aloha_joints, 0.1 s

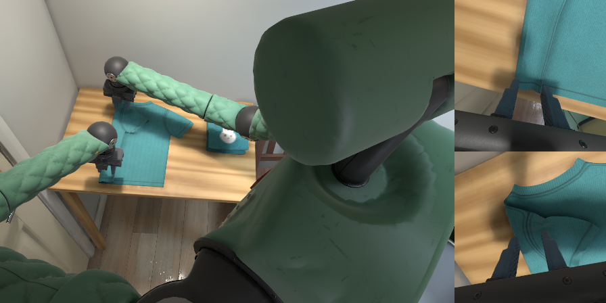R joints 30 18 -27 74 26 -89 77, 865 -240 56, 9 2 -100, -84 -54 -9, 34. L joints 67 23 -107 93 -121 70 30, 683 -15 62, 9 7 -99, -78 -61 -11, 34. Torso joints 944. Base. Camera 76 246 1139, 27 -47 -84, -77 -63 11
[1.167, 0.394, -1.864, 1.631, -2.119, 1.218, 0.521, 0.31, 0.527, 0.310, -0.478, 1.293, 0.462, -1.558, 1.349, 0.31, 0.944, 0.000, 0.000, 0.000]

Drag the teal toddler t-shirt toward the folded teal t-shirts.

[1.165, 0.388, -1.860, 1.599, -2.103, 1.210, 0.495, 0.31, 0.526, 0.308, -0.476, 1.293, 0.460, -1.547, 1.354, 0.31, 0.944, 0.000, 0.000, 0.004]
